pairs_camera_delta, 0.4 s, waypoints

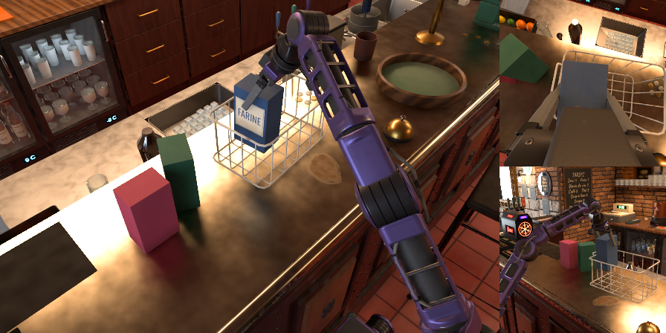R 16 -170 983, -40 40 82, 59 -57 57, 70. Camera 797, -1 -71 -70

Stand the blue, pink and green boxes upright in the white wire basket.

position x=-6 y=+46 z=+48 rotation rx=-1.8 ry=+1.5 rz=-2.1 grip=-12
